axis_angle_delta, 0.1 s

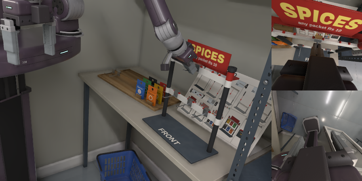R 299 -186 418, 0 1 -100, 0 -100 -1, 94. L 561 336 309, 35 63 -69, 87 -50 -1, 3. Base. Camera 767 -573 601, -40 82 -41, 88 47 10

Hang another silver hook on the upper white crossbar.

right position: 0.0 0.0 0.0; rotation: -0.50 -0.86 0.01 0.1
left position: 0.0 0.0 0.0; rotation: 0.98 -0.19 -0.01 0.5; gripper: 2.2
base: 0.0 0.0 0.0
